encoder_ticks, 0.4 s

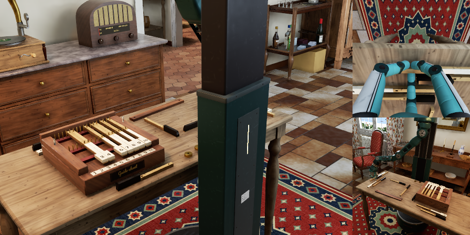R joints 81 35 44 34 -53 121, 213 -514 16, 0 0 -100, -80 60 -1, 11, tips 0 -13 150, 7 4 152, -18 10 153. Torso joints 715. Base. Camera -769 934 680, 64 -66 -40, -73 -68 -3
2969,2451,2544,2439,1444,3424,11,0,-13,150,7,4,152,-18,10,153,715,0,0,2048

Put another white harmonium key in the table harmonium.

2968,2451,2548,2437,1440,3428,0,0,-10,149,-3,-1,146,-6,4,147,715,0,0,2048
